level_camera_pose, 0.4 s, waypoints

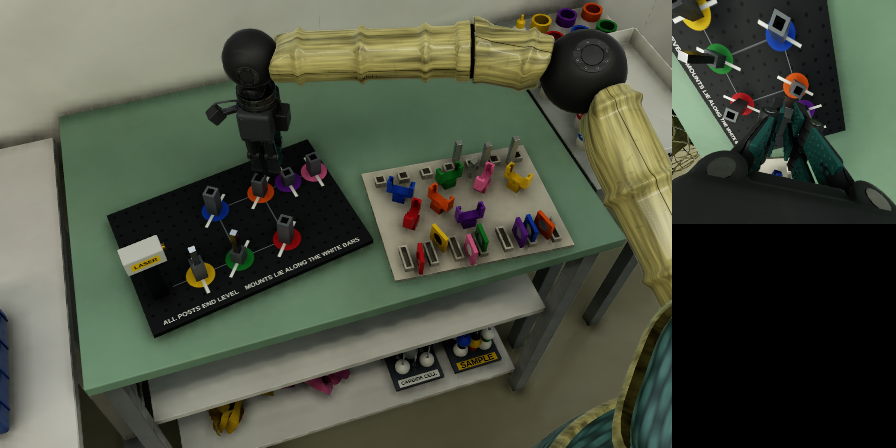R -134 912 794, 1 100 0, 15 0 99, 11. Camera 1849, -1 81 58, 100 1 0
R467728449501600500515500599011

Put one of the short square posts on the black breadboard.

R445729442500600500529500596008
